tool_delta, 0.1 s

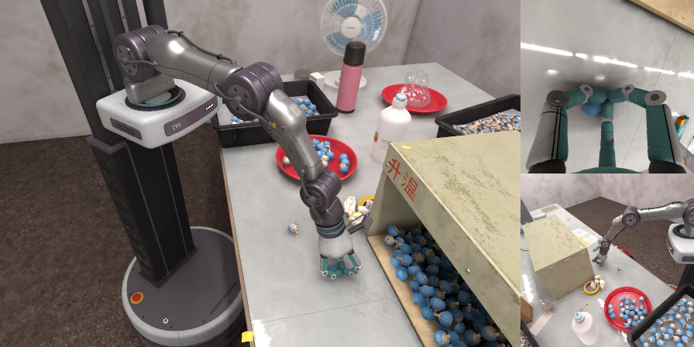R 183 641 421, 29 93 -21, -12 -18 -98, 5, tips 0 -9 111, 8 5 111, -8 4 111. Camera 646, 0 64 77, 100 1 0

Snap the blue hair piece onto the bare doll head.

R482489492500500500501t500499500i501500500m500500500
